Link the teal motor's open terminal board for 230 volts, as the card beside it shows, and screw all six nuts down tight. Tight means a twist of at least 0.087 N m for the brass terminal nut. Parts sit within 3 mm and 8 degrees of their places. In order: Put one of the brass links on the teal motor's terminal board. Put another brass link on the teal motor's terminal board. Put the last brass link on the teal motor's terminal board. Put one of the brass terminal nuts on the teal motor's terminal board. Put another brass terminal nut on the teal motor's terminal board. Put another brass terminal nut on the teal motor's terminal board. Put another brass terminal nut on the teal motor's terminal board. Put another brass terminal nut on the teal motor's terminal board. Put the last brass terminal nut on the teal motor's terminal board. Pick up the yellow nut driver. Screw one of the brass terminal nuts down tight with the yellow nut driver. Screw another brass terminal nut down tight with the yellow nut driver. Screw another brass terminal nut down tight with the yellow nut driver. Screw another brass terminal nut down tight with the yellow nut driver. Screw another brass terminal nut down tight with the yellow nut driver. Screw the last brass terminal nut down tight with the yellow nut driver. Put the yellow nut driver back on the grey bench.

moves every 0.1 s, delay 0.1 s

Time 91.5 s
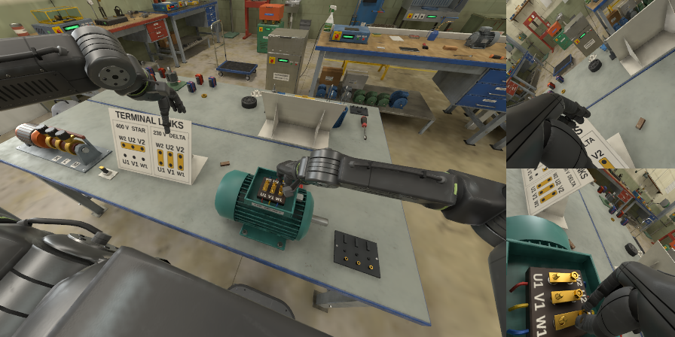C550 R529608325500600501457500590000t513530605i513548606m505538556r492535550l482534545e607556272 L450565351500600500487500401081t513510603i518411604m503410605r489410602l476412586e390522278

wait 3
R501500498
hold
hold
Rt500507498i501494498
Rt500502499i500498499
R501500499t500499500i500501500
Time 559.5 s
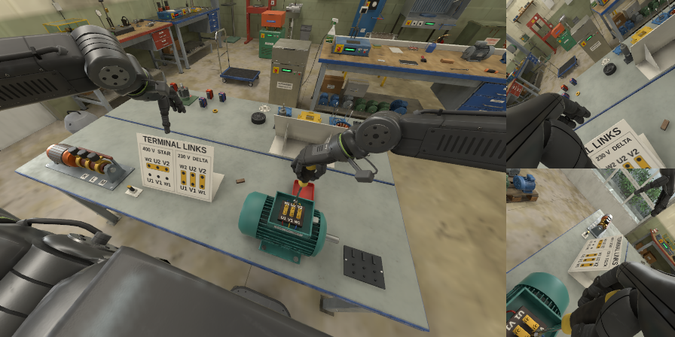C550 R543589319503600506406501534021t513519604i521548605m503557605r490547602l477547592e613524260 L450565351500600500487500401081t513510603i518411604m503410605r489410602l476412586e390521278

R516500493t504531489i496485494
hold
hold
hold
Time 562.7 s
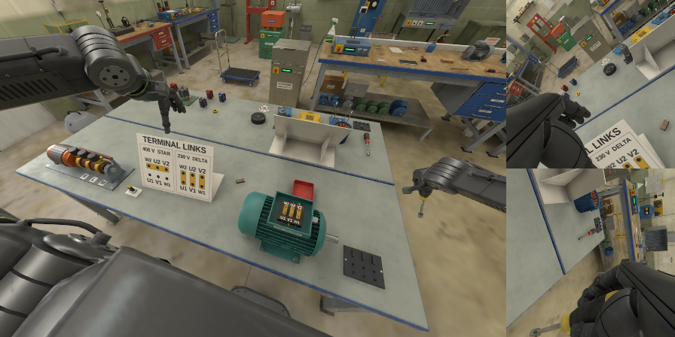C550 R648617325553583481526505596020t514519605i521548605m504557605r490547602l477547592e627544242 L450565351500600500487500401081t513510603i518411604m503410605r489410602l476412586e389521278

hold
hold
hold
hold
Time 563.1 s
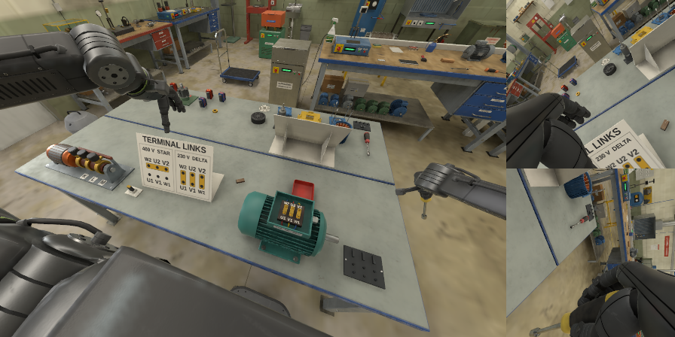C550 R651620325556581480533501594020t514519605i521548605m504557605r490547602l477547592e626548245 L450564351500600500487500401081t513510603i518411604m503410605r489410602l476412586e389521278

hold
B505501500
B514503500
B524505500
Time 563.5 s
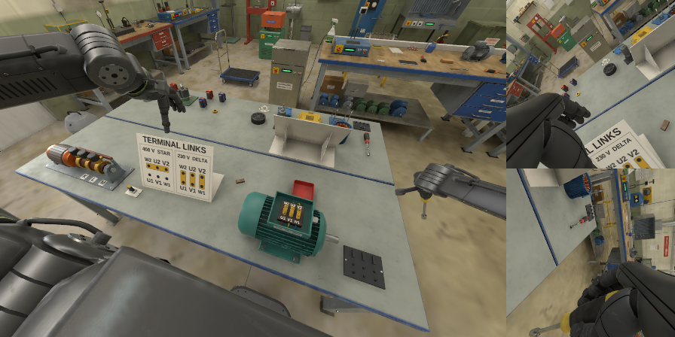C549 R651620325556580480533501594020t514519605i521548605m504557605r490547602l477547592e626549245 L450564352500600500487500401081t513510603i518411604m503410605r489410602l476412586e389521278

B533508500
B541509500
B547511500
B551511500
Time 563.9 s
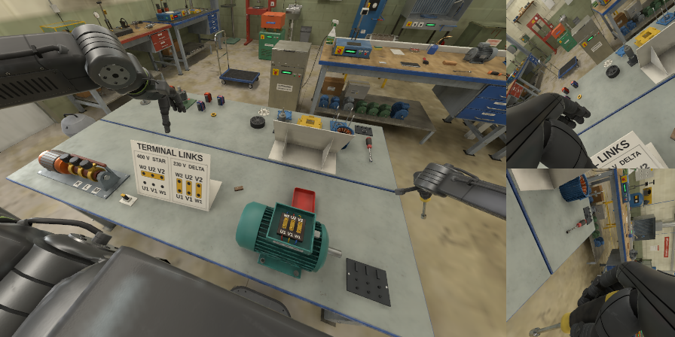C549 R651620326556580480533501594020t514519605i521548605m504557605r490547602l477547592e626549246 L450564352500600500487500401081t513510603i518411604m503410605r489410602l476412586e390521279

B553512500
B553512500
B551512500
B547510500
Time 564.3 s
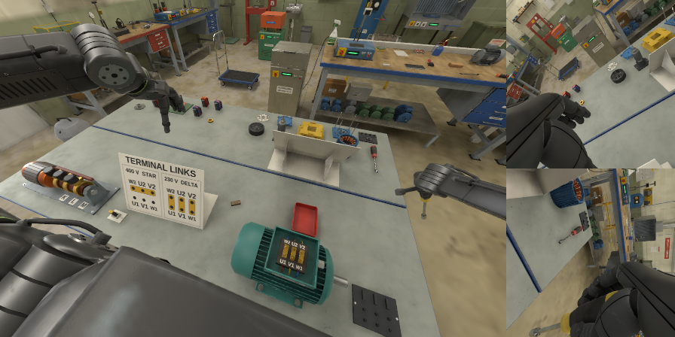C550 R651620325556580480533501594020t514519605i521548605m504557605r490547602l477547592e626548242 L450564351500600500487500401081t513510603i518411604m503410605r489410602l476412586e389521275

B541509501
B533507501
B524505500
B514503500
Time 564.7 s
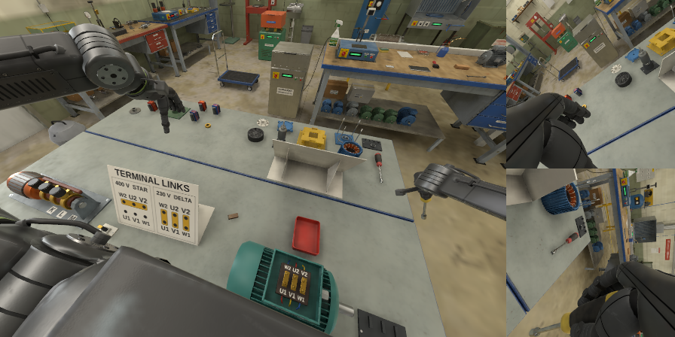C550 R651620324556580479533501594020t514519605i521548605m504557605r490547602l477547592e626548241 L450565351500600500487500401081t513510603i518411604m503410605r489410602l476412586e389521274

hold
hold
hold
Ri495482492m501486495
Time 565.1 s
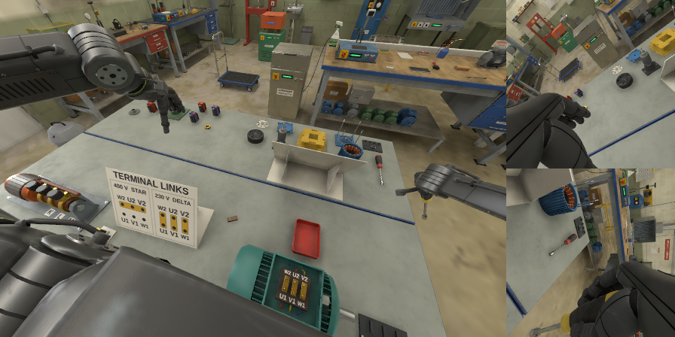C550 R651620324556580480533501594020t514519605i521548605m504557605r490547602l477547592e627548244 L450564351500600500487500401081t513510603i518411604m503410605r489410602l476412586e389522277

hold
hold
Rt504531488i494482491
hold
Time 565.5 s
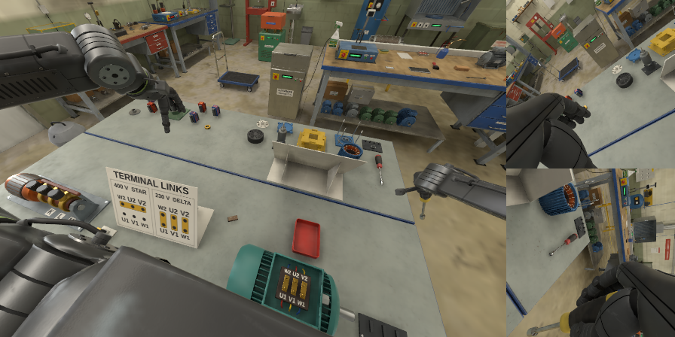C550 R651620325556580480533501594020t514519605i523548605m505557606r490547602l477547592e626549244 L450565351500600500487500401081t513510603i518411604m503410605r489410602l476412586e389521277

hold
R499500498i496482492 L499500497
R500505499e499506502 L499505499e501504502
R500513500e499514502 L500513500e501512501
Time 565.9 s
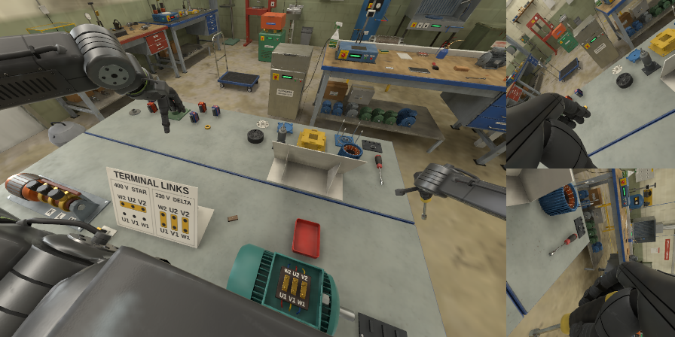C550 R651620325556580480533501594021t515519605i519549606m505556606r490546602l477547592e626549245 L450564351500600500487500401081t513510603i518411604m503410605r489410602l476412586e389521278

R500521500t501531488i499483493m499488495r500500501e499522501 L500522499e501521501
R499527499e499528502 L500528498e501526501
R499531499t498531488e499530502 L499532498e500529501
R499531498e499531502 L499532498e500529502
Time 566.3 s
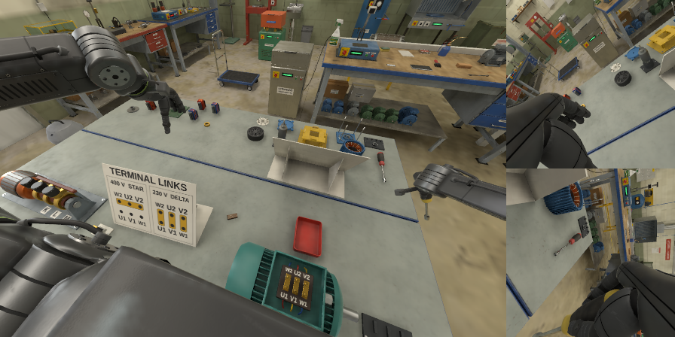C550 R651621325556580480533501594020t518520604i514551606m504554605r490543601l477547592e626549245 L450565351500600500487500401081t513510603i518411604m503410605r489410602l476412586e389521278

R500527499t496530488i502482493m501488494r500503501e499528502 L499528498e500527501
R500526499e499526502 L499526498e501525501
R500525499e499526501 L499524498e501525501
R500525498t496530489r501501500e499526501 L500525498e501525501
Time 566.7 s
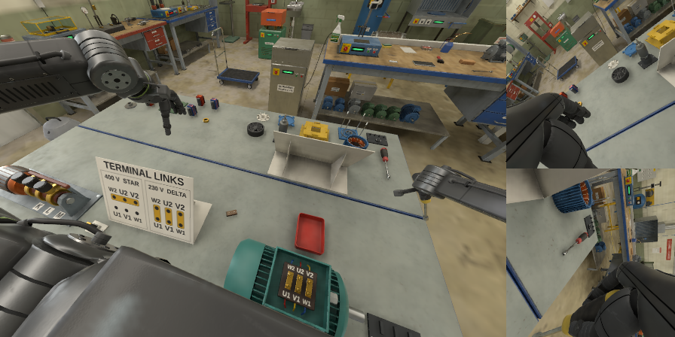C550 R651622325556580480533501594020t516520604i514551606m504555605r489545602l477547592e626548245 L450566351500600500487500401081t513510603i518411604m503410605r489410602l476412586e389521278

R500524499e500527501 L500525499e501525501
R499526499e499527501 L500526499e501526501
R499523499t496530488r501499500e500527501 L499524499e501525501
R499517499e500522500 L499518498e501521500
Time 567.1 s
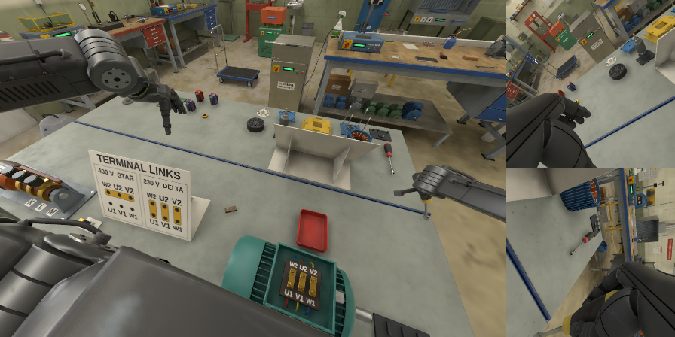C550 R651622325556580480533501594020t515520605i514551606m504555605r489545602l477547592e626549245 L450566352500600500487500401081t513510603i518411604m503410605r489410602l476412586e389522278

R500509499 Le501513500
L499503498
R500500498
hold
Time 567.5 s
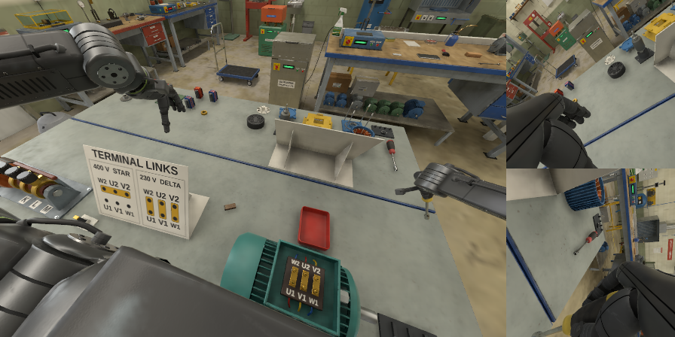C550 R651620325556580480533501594021t514520605i514551606m504555605r489546602l477547592e626549245 L450564351500600500487500401081t513510603i518411604m503410605r489410602l476412586e389521278

Rt496530488
hold
hold
R500503497
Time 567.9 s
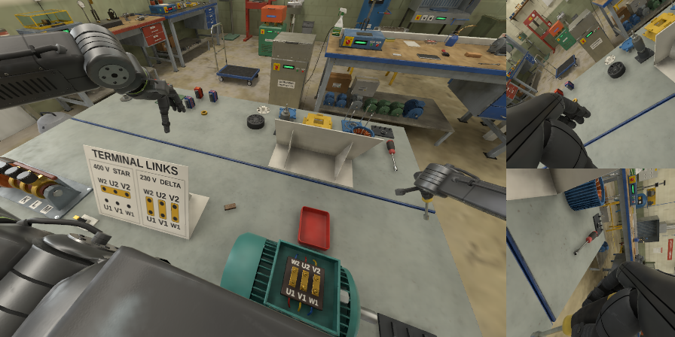C550 R651620325556580480533501594021t512519604i514551606m504555605r489547603l477547592e626549245 L450564352500600500487500401081t513510603i518411604m503410605r489410602l476412586e389521278

R500508495
R501515493m500488494r502495498
R501521493
R501521495
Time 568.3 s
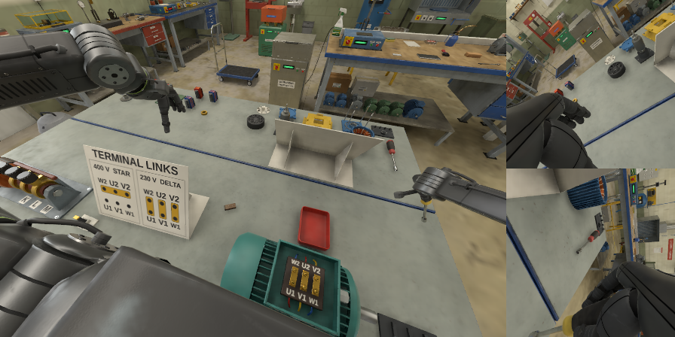C550 R651623324556580480533501594021t510519604i514550606m505556605r489548603l477547592e626550244 L450564352500600500487500401081t513510603i518411604m503410605r489410602l476412586e389521278

R500517497
R499511498500501499500
R499506499
Rt502531489
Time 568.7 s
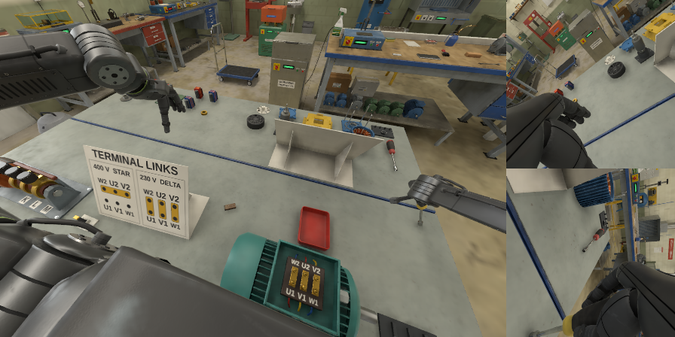C550 R651629323556580480533501594021t510519604i515550606m505556605r489548603l477547592e626553245 L450564352500600500487500401081t513510603i518411604m503410605r489410602l476412586e389521278

hold
hold
R494504501500501504500t501528490i502486494m499489495r501495498
R488509504499502508500t501523493i503488496m499490496r501496499
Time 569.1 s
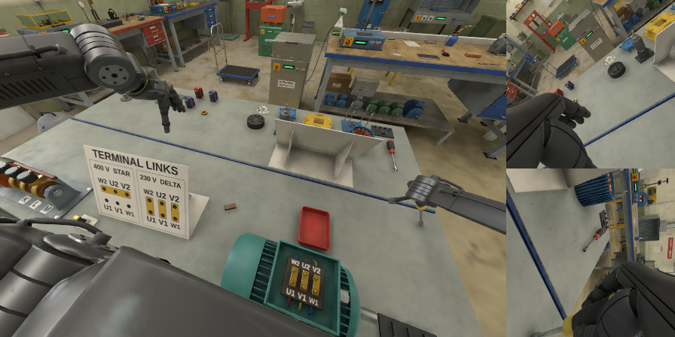C550 R651630323556580479534501594021t510519604i515550605m505555605r489548603l477547592e626554246 L450564352500600500487500401081t513510603i518411604m503410605r489410602l476412586e389521278

R481515506501502513500t500519495i502491497m499491497r501497499e495502510
R478519507503501515500t499517496i500493498m500492497r501498500e496506507
R477524507505501518500t499515496i499495498e496509506
R479527506506500519500t499514497i500496499m500493498r501498500
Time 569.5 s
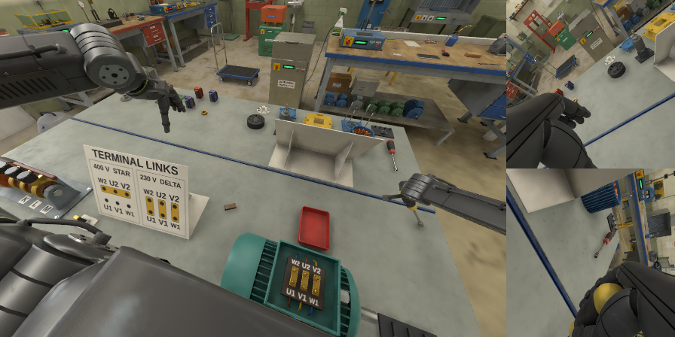C550 R645635325544587479535504594022t511518605i518549606m504555605r489548603l477547592e625554248 L450564352500600500487500401081t513510603i518411604m503410605r489410602l476412586e390521278

R481531505507500520500t499513497
R483533504507500520500t500512498i500497499m499494499
R487535503507500520500
R490534502507500519500m500496498
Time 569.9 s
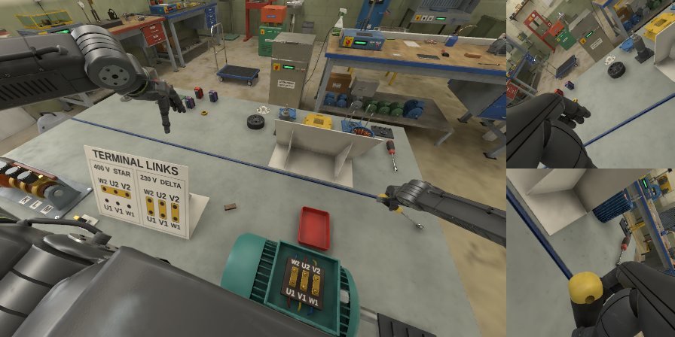C550 R638647328523596486534506594024t510516605i519551606m503554605r489548603l477547592e623560249 L450565352500600500487500401081t513510603i518411604m503410605r489410602l476412586e389522278

R494532501506500516500t501513498i499494498r500499500
R496527500506501514500
R498521499505501511500m500497499
R500515499504500508500m500498500
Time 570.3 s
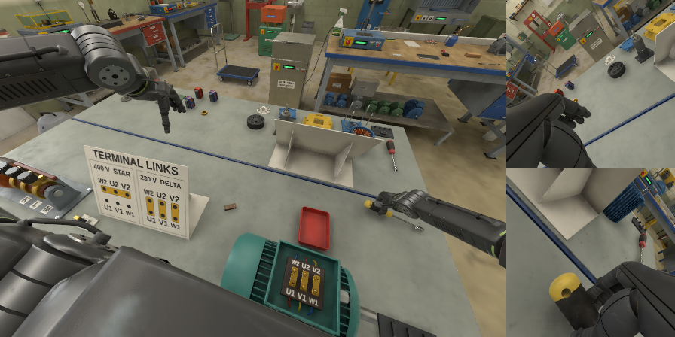C550 R635657329507599491533506594026t511514605i518552606m503554604r489549603l477547592e621567250 L450565352500600500487500401081t513510603i518411604m503410605r489410602l476412586e389522278

R500509499502500505500t501513498i499494498m500499500r501497499
R500506498502500504500t501512498
R499503498501500502500t502511498m500501500
Ri500493498
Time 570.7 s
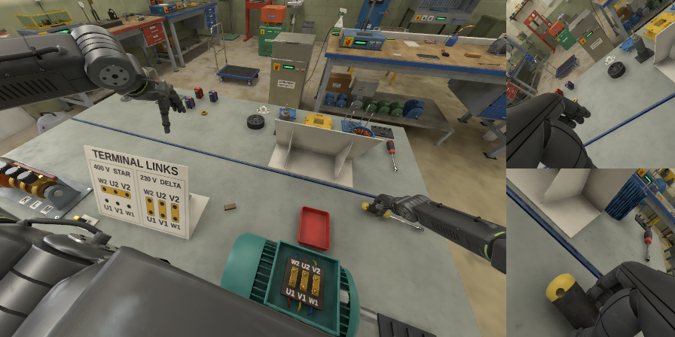C550 R635661329499600495533505594025t511515605i518553606m503553605r490549603l477547592e620570251 L450565352500600500487500401081t513510603i518411604m503410605r489410602l476412586e389522278

R500499499m500499500r500498499
hold
hold
Rt501508499i500495499
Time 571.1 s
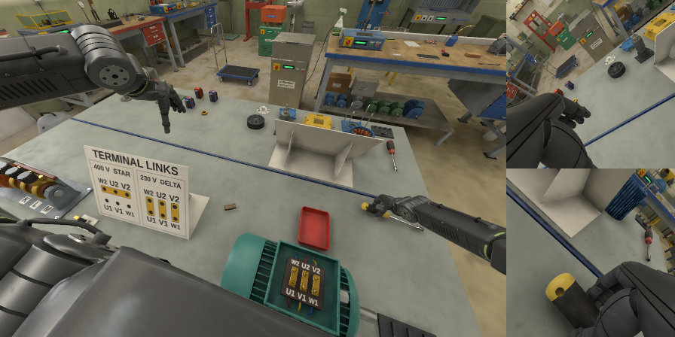C550 R635661329498600495533505594026t512514605i518554607m503553605r489549603l477547592e620570251 L450565352500600500487500401081t513510603i518411604m503410605r489410602l476412586e389522278

Rt500503500i500498500r500499500
Rt500499500i500501500m500501500r500501500l500501500
Rt500499500i500501500m500502500r500502500l500502500
Rt500498500i500502500m500503500r500502500l500503500
Rt500498500i500502500m500503500r500503500l500503500
Rt500495499i500507499m500507500r500507500l500507500
Rt501492499i499515498m500512500r500516499l500516500
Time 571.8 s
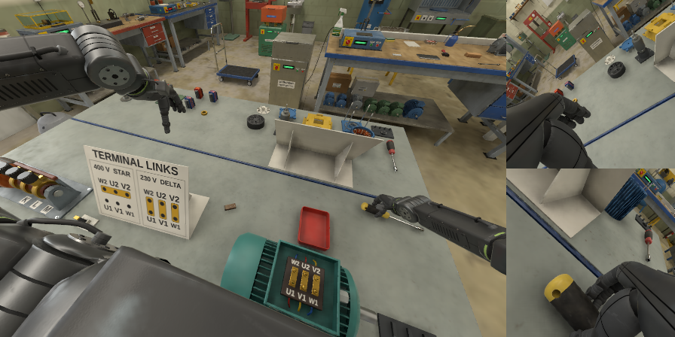C550 R635661329498600495533505594032t512512605i518556607m503556605r489552603l477551592e620570251 L450565352500600500487500401081t513510603i518411604m503410605r489410602l476412586e389522278

Rt501496500i499513499l500515501
Rt501500500i499507499m500507500r500511499l500512500
Rt500503500i500501500l500507500
Rt500503500
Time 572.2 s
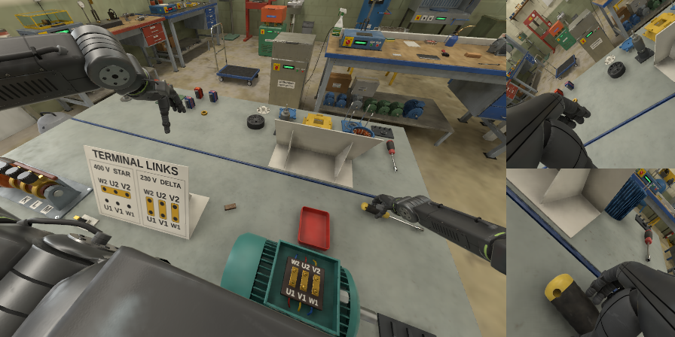C550 R635661329498600495533505594048t513507604i517569605m503568605r489568602l477567592e620570251 L450565352500600500487500401081t513510603i518411604m503410605r489410602l476412586e389522278

hold
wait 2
R499493499t500498500i500503500m500503500r500503500l500503500
R499485499t500492500i500508500m500509500r500508500l500508498e505488498
R499471499t500489500i500511500m500512500r500511500l500510497
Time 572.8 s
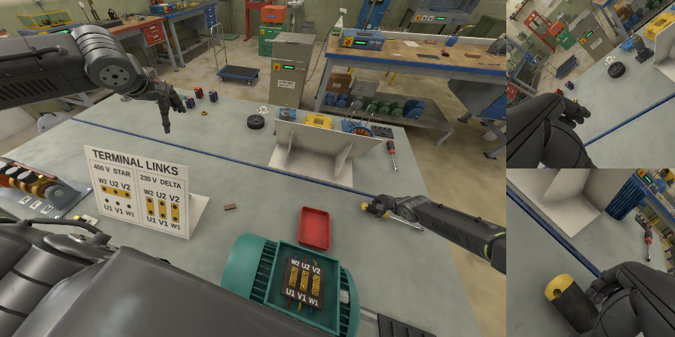C550 R635661329498600495533505594047t513509604i518569605m503569605r489570602l477571592e620570250 L450565352500600500487500401081t513510603i518411604m503410605r489410602l476412586e389522278

R499461498i500509500
R499452498
R499448498t500498500
R499446499
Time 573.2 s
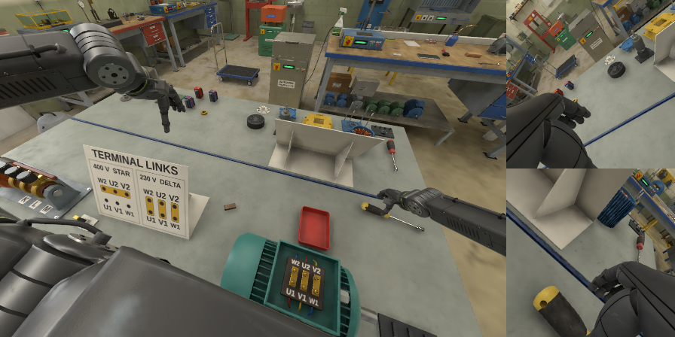C550 R635649329499600495533505594068t513499605i518580605m503580605r489580602l477581589e624562247 L450564351500600500487500401081t513510603i518411604m503410605r489410602l476412586e389521278

R499446499e509474487
R499454499e506477490
R499464499e504483492
R500478499e502491495
